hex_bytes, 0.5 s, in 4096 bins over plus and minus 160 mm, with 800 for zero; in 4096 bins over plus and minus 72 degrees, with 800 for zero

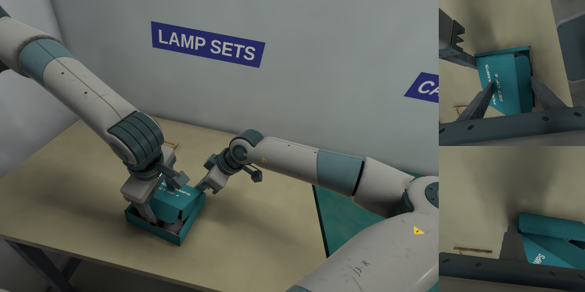R 0 548 439, -42 89 17, -36 1 -93, 0. L -89 491 347, 8 97 22, -35 23 -91, 88. Camera 585, 8 63 77, 99 -13 0

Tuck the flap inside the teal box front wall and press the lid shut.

8037FB802800800800FFF80580684C7BA804809556
